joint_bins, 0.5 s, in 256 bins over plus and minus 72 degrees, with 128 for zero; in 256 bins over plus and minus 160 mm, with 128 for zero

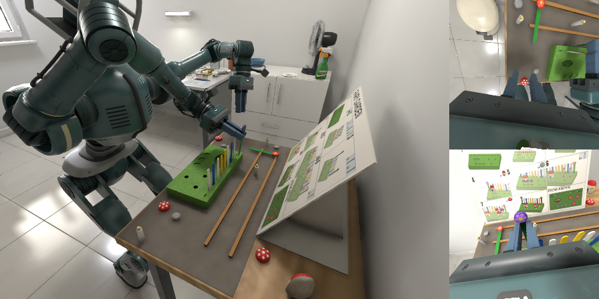R joints 132 -14 -120 108 -121 77 -51, 468 90 121, 92 0 -39, 2 -100 4, 11. L joints 134 69 -117 116 -64 82 -142, 396 261 131, 11 -26 -96, -13 -96 24, 24. Torso joints 234. Base. Camera 671 -448 432, -37 76 -54, 90 44 0

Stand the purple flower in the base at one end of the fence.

115 120 133 128 115 152 133 0 128 128 128 128 128 128 128 56 128 128 128 128
